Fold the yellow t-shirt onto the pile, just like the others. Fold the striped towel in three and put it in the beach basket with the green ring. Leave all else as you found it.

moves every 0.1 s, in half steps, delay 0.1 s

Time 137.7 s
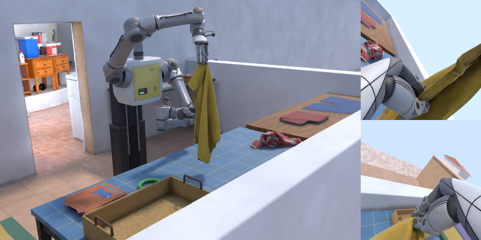C516 R528555693502596474507473404000t517541635i526554636m509555637r489551632e440516711 L522627700558505419419500441005t516463634i525444636m507440636r489448631e511651795

Rt505540479 Lt501495500m500505500
Rt505540479 Lt501494500m500505500
Rt505540479 Lt501492499m500505499
Rt505540479 Lt501488497i498506498
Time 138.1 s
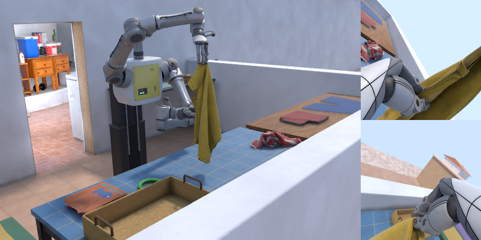C516 R528555693502596474507473404000t517541635i526554636m509555637r489551632e440516711 L522627700558505419419500441000t517461636i526447635m507446636r489449631e511651795

Rt505540479 Lt503474490i496514494m499508496
Rt505540479 Lt505461481i493520490m498512493
Rt505540479 Lt506459478i492521489
Rt505540479 Lt505460479i491518490m500511493
Rt505540479 Lt505461480i491521490m502509495
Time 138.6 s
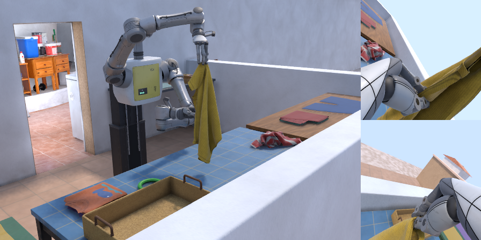C516 R528555693502596474507473404000t517541635i526554636m509555637r489551632e440516711 L522627700558505419419500441000t517458635i528448635m503449634r489450631e511651795

Rt505540479 Lt505462480i492523488
Rt505540479 Lt505463480i492524488r500498501
Rt505540479 Lt505462480
Rt505540479 Lt505462480
